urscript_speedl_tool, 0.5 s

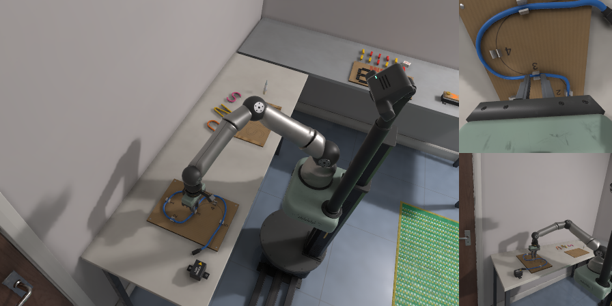R -58 1226 721, 4 100 -1, -47 0 -88, 21. Base. Camera 1276, 6 76 64, 100 -7 0

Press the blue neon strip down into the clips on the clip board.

speedl(in_tool([-0.005, 0.003, 0.042, 0.00, -0.06, -0.16]), a=5)
rq_move(206)
set_base([0.000, 0.000, 0.000])
